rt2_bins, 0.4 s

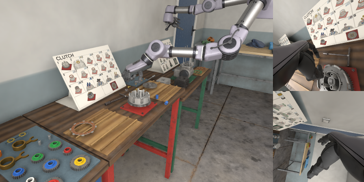R 643 -364 338, -59 -67 -45, 68 -71 16, 96, tips 15 -12 123, 26 105 124, 5 106 125, -16 106 122, -40 102 103. L 521 615 134, 9 5 -99, -82 -57 -10, 12, tips 15 -27 109, 23 -65 109, 5 -43 74, -11 -40 66, -27 -38 59. Base. Camera 16 1377 492, 48 -78 -40, -85 -53 2

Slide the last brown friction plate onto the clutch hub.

0 128 128 128 128 128 128 0 128 128 128 128 128 128 128 128 128 128 128 128 128 128 128 128 128 129 128 128 128 223 128 128 128 128 128 128 128 128 128 128 128 128 128 128 128 128 129 128
